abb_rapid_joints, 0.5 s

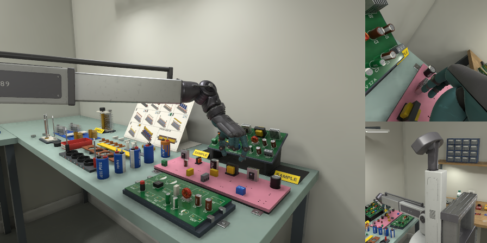R joints 17 86 282 -35 -73 73, 806 -332 68, 1 0 -100, 12 -99 0, 52, tips 15 14 122, 24 81 123, 6 81 123, -8 31 78, -18 33 70. Torso joints 691. Base. Camera 204 -771 312, 64 74 -18, 76 -65 0
MoveAbsJ [17.1,86.3,282.2,-35.2,-72.6,73.0], vmax, fine, tool0;
g_MoveTo 51.6;
Set_thumb [14.9,14.4,121.7];
Set_index [23.9,81.3,123.2];
Set_middle [5.9,80.6,123.0];
Set_ring [-8.3,31.2,78.2];
Set_little [-18.4,32.5,70.4];
Set_torso [691.4];
Set_base [0.0,0.0,0.0];

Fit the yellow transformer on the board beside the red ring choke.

MoveAbsJ [17.1,83.7,283.7,-35.7,-70.6,74.6], vmax, fine, tool0;
g_MoveTo 52.2;
Set_thumb [14.9,14.2,121.7];
Set_index [23.9,81.8,123.2];
Set_ring [-8.4,30.7,77.2];
Set_little [-18.1,32.4,70.5];
Set_base [0.0,0.2,0.0];
